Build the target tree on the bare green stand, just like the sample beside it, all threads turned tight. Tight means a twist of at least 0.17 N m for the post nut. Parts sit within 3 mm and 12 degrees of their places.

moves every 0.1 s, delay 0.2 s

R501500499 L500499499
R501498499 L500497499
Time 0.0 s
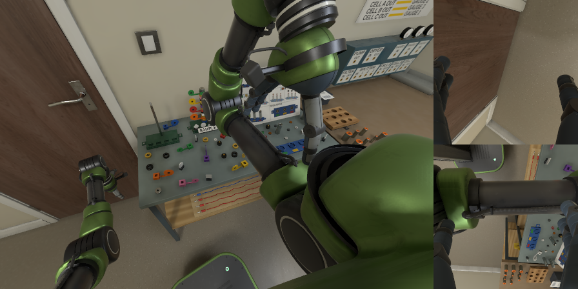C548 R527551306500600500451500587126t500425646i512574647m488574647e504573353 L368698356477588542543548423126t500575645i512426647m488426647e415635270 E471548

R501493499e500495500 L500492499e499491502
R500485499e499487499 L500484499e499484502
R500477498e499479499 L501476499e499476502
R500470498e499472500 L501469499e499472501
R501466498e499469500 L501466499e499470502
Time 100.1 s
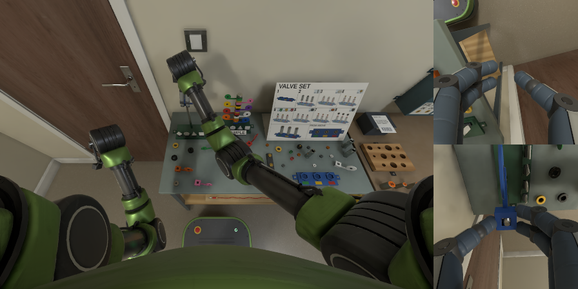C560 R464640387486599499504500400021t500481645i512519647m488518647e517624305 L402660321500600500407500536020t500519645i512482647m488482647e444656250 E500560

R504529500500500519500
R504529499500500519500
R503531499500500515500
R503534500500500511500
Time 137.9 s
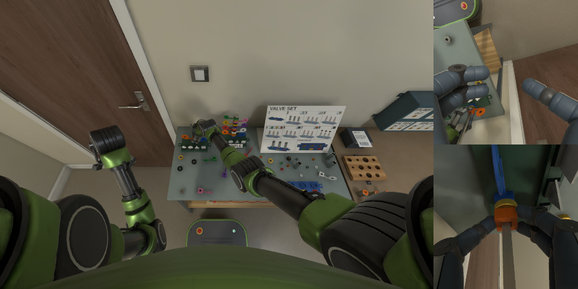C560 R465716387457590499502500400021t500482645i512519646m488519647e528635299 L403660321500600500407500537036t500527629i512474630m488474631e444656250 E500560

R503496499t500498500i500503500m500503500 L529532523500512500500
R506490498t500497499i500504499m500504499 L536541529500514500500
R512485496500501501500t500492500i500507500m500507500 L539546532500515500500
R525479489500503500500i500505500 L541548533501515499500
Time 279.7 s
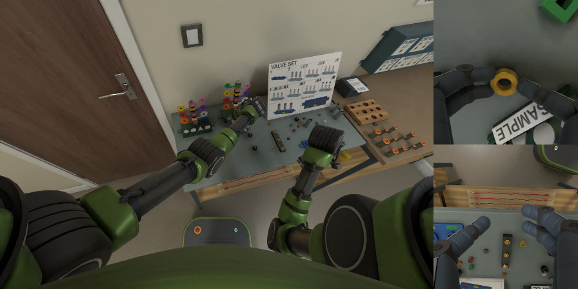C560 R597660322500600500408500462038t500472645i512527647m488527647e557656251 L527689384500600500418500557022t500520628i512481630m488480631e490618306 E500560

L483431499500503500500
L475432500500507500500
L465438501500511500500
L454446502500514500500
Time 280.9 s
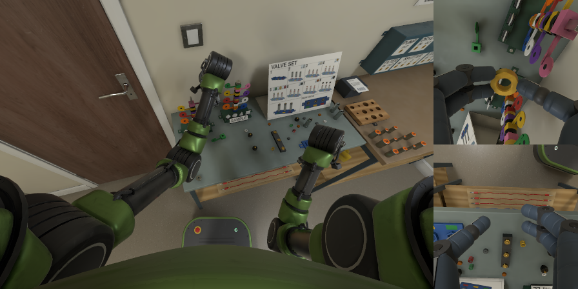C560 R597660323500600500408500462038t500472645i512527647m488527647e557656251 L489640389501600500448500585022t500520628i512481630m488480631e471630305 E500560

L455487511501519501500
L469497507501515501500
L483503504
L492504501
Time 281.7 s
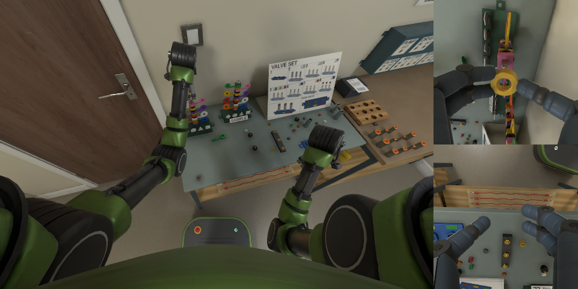C560 R597660322500600500408500462038t500472645i512527647m488527647e557656251 L469635394500600500473500596022t500520628i512481630m488480631e458630309 E500560

L500502499500501499500
L500505500
L499512500t500494498i500507497
L499518500
L499523499
L500525499
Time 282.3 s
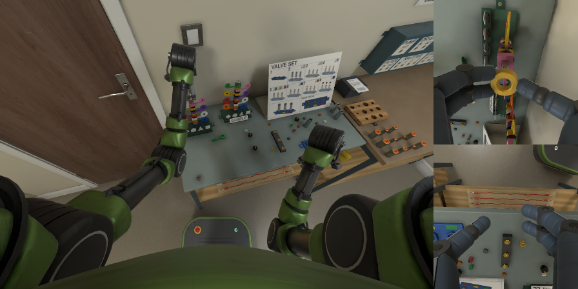C560 R597660322500600500408500462038t500472645i512527647m488527647e557656251 L469636394501600500474500597022t500520628i512481630m488480631e458631308 E500560

L500524499
L500519499
L500512499
L499506498
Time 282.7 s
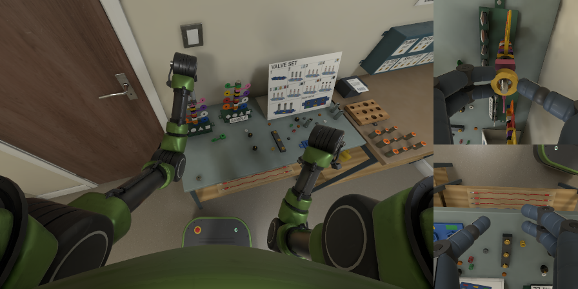C560 R597660322500600500408500462038t500472645i512527647m488527647e557656251 L469644394501600500474500597022t500520628i512481630m488481631e457634305 E500560

hold
hold
hold
Lt500495499i500505498m500506498
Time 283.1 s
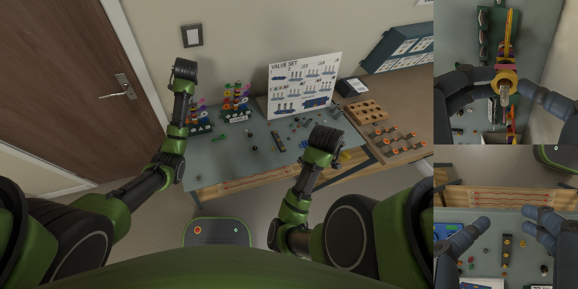C560 R597660323500600500408500462038t500472645i512527647m488527647e557656251 L469647394501600500474500597022t500520628i512481630m488481631e457635304 E500560

L500498499t500498499i500502499m500502499
L500497499t500501500i500499500m500499500
L500495499t500502500i500498500m500498500
L500489499t500503500i500496500m500496500
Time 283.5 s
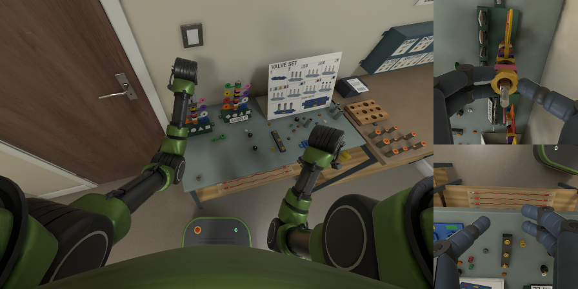C560 R597660323500600500408500462038t500472645i512527647m488527647e557656251 L469647394501600500474500597023t500521629i512481630m488480631e457635304 E500560

L502481499t500504500i500495500m500495500
L511470495500502500500t500506500i500493500m500493500
L523464491499505500500
L539476485500508500500
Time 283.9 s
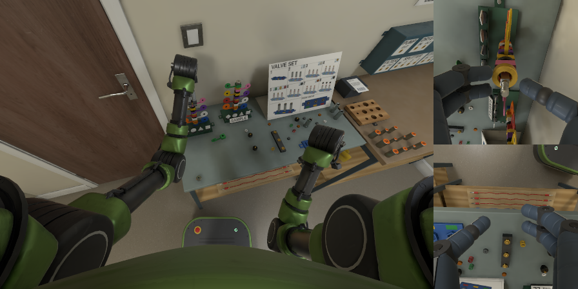C560 R597660323500600500408500462038t500472645i512527647m488527647e557656251 L469644394501600500474500597031t500525629i512477631m488476631e457634305 E500560

L552496481500510500500
L559517478500510500500
L559531476
L555540474500500500500
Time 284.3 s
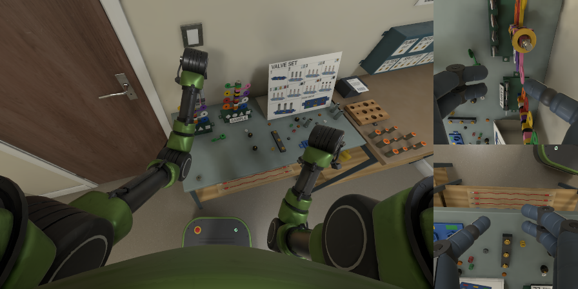C560 R597660322500600500408500462038t500472645i512527647m488527647e557656251 L482638390501600500483500598039t500528629i512472631m488472631e463632306 E500560

L549546473500493500500
L540550471500486500500
L531553471500481500500
L522553474500478499500
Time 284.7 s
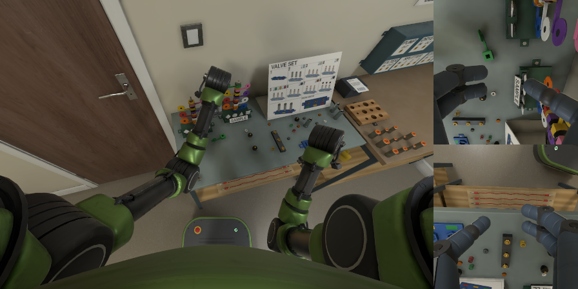C560 R597660323500600500408500462038t500472645i512527647m488527647e557656251 L500650382500600500482500598039t500528629i512472631m488472631e469636298 E500560

L515552479500478500500
L509544485500483500500
L504533491500489500500
L501520495
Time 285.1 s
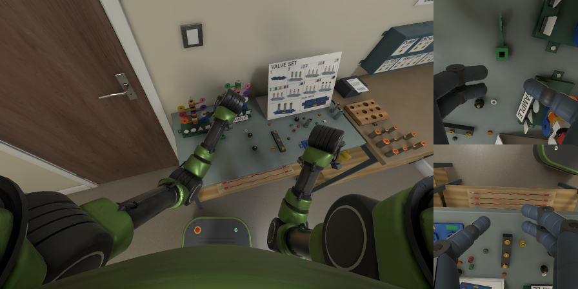C560 R597660323500600500408500462038t500472645i512527647m488527647e557656251 L507668374500600500460500591039t500528629i512472631m488472631e471641290 E500560

hold
hold
hold
hold
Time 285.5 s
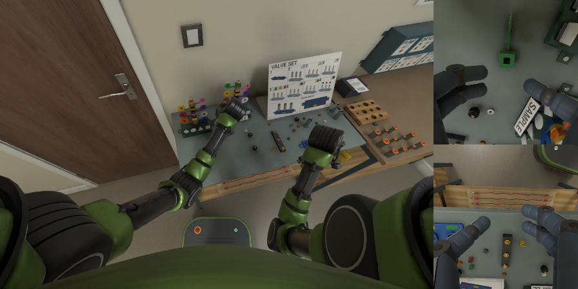C560 R597660323500600500408500462038t500472645i512527647m488527647e557656251 L508675373500600500453500589039t500528629i512472631m488472631e471642287 E500560

L499504499
L499510499500499500500
L499520500
L499529500500498500500
L498536500
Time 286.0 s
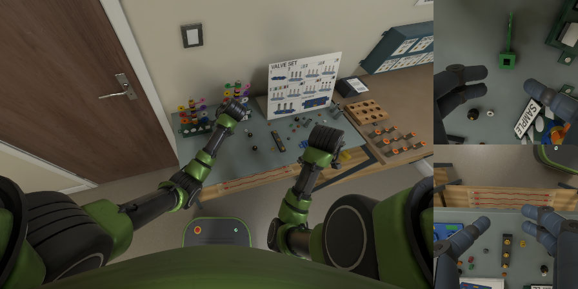C560 R597660323500600500408500462038t500472645i512527647m488527647e557656251 L508677373500600500453500588039t500528629i512472631m488472631e471642287 E500560

L498537499
L499531499
L499522499501500500500
L499512499
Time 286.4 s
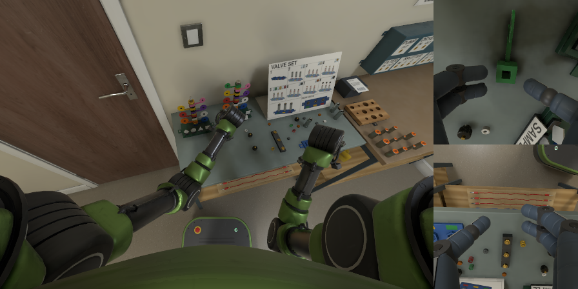C560 R597660323500600500408500462038t500472645i512527647m488527647e557656251 L508688373500600499452501588039t500528629i512472631m488472631e470643286 E500560

L499506499
hold
hold
hold
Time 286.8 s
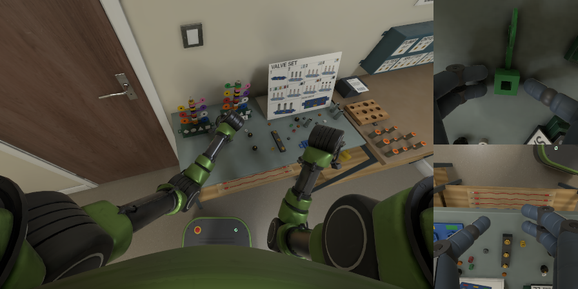C560 R597660323500600500408500462038t500472645i512527647m488527647e557656251 L508692373500600500452500588039t500528629i512472631m488472631e470644285 E500560

Lt500496501i500504500m500505500
Li500505500
Lt500495500i500505500m500505500
Lt500495500i500505500m500505500
Lt500495500i500505500m500505500
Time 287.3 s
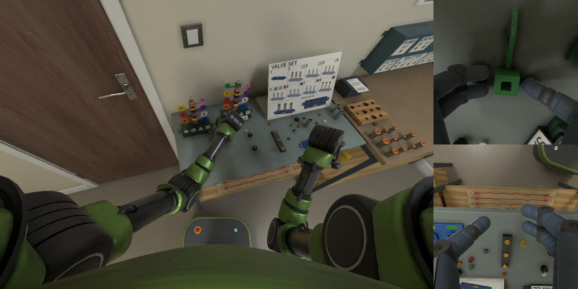C560 R597660323500600500408500462038t500472645i512527647m488527647e557656251 L508693373500600500452500588034t500526630i512475631m488475631e470644285 E500560

Lt500495500i500505500m500505500
Lt500495500i500505500m500505500
Lt500498499i500501499m500501499
Lt500495497i500503498m500504498
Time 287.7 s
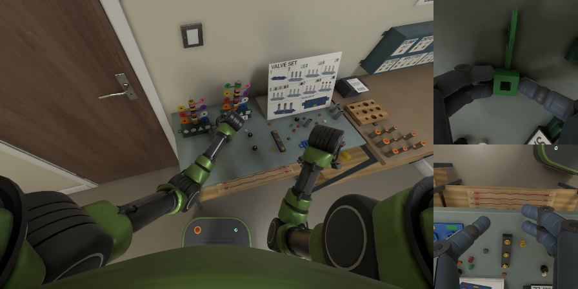C560 R597660323500600500408500462038t500472645i512527647m488527647e557656251 L508692373500600500452500588022t500520630i512481631m488481631e470644285 E500560

Lt500491494i500506496m500506496
L499498499t500490494i500507497m500508496
L499491499i500508497
L499481499
L499466500
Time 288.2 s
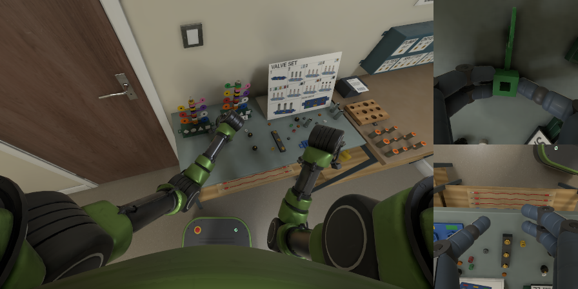C560 R597660323500600500408500462038t500472645i512527647m488527647e557656251 L508693373500600500452500588021t500519628i512481630m488481630e470644285 E500560

L498452500
L495440502500499500500
L492433503
L488431505500500500500
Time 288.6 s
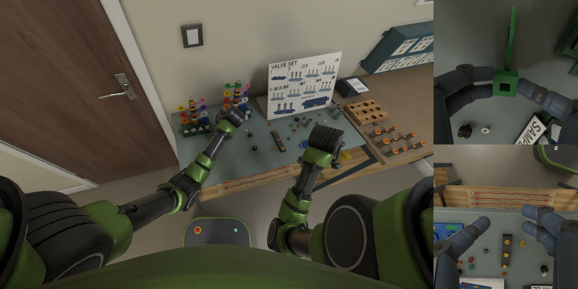C560 R597660323500600500408500462038t500472645i512527647m488527647e557656251 L508684373500600500452500588021t500519628i512481630m488481630e470643286 E500560

L483432507500502500500
L475437512500504500500
L465443517499505500500
L456451521499506500500
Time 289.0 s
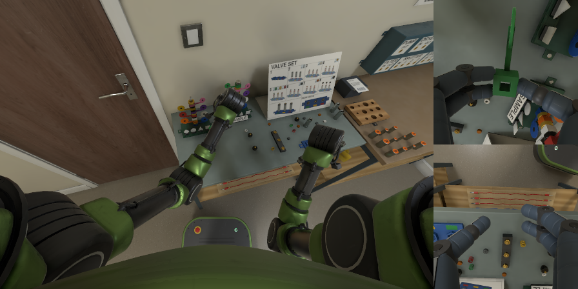C560 R597660323500600500408500462038t500472645i512527647m488527647e557656251 L504662375500600501452500588021t500519628i512481630m488481630e472640291 E500560

L450456525500507500500
L447460526500508500500
L447462527500509500500
L447465527500510500500
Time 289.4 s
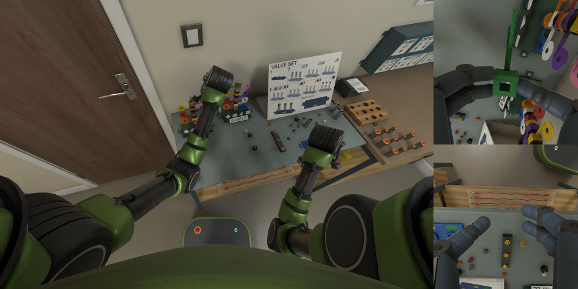C560 R597660323500600500408500462038t500472645i512527647m488527647e557656251 L492646381500600500457500590021t500519628i512481630m488481630e469636299 E500560

L450471525501510501500
L461484519501509501500
L474496512501507500500
L486503506
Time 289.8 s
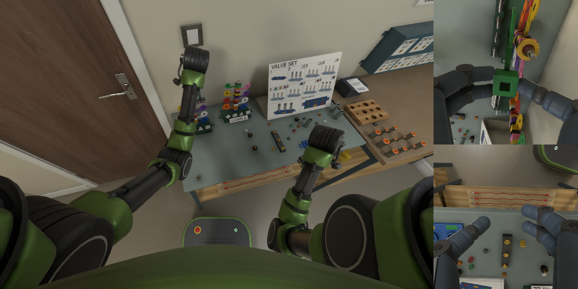C560 R597660323500600500408500462038t500472645i512527647m488527647e557656251 L475634390500600500467500594021t500519628i512481630m488481630e462631307 E500560

hold
Lt500492497i500508496
hold
hold
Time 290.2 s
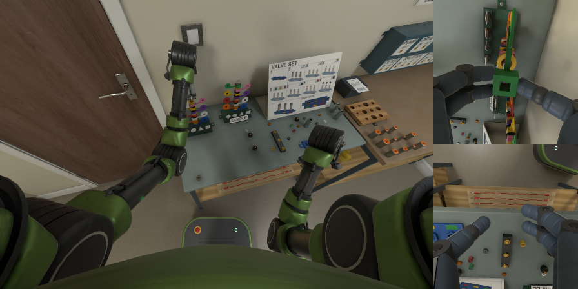C560 R597660322500600500408500462038t500472645i512527647m488527647e557656251 L469634394500600500473500596021t500519628i512481630m488481630e459630309 E500560

L499502499
L498505499500500501500
L498511499
L499516499
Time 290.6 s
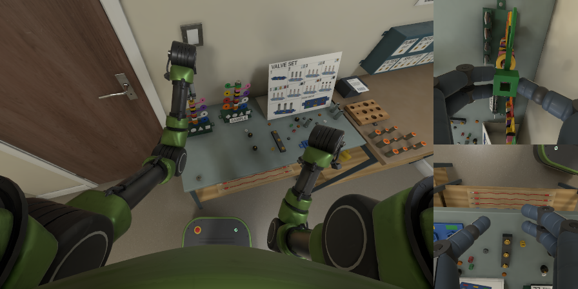C560 R597660322500600500408500462038t500472645i512527647m488527647e557656251 L469634394500600500473500596021t500519629i512481630m488481630e459630309 E500560

L500519499
L500519499500499500500
L499517499500495500500
L499514499500490500500
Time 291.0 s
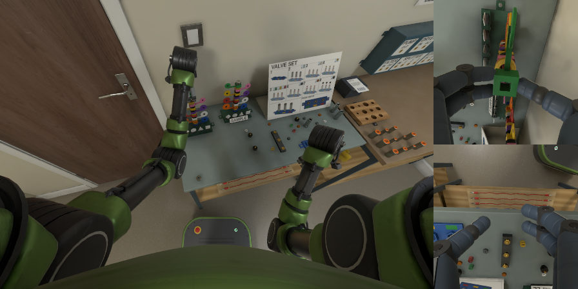C560 R597660322500600500408500462038t500472645i512527647m488527647e557656251 L469639394500600500473500596021t500519629i512481630m488481630e458632307 E500560

L499509499500491500500
L499505499500494500500
hold
hold
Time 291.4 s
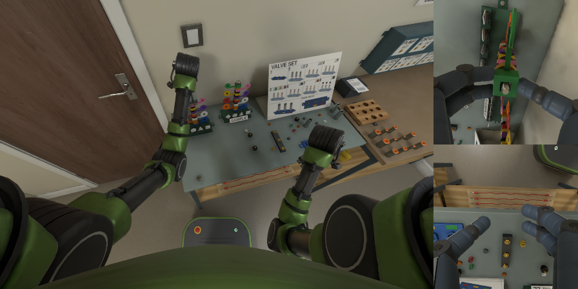C560 R597660323500600500408500462038t500472645i512527647m488527647e557656251 L469644394500600500466500594021t500519629i512481630m488481630e458633305 E500560

hold
R494499499500497500500i500499500m500499500 L499499499t500494497i500506497m500506498
R487500499500494500500t500501500 L499498499t500498499i500502499m500502499
R472502498500488500500 L499497499t500501500i500499500m500499500
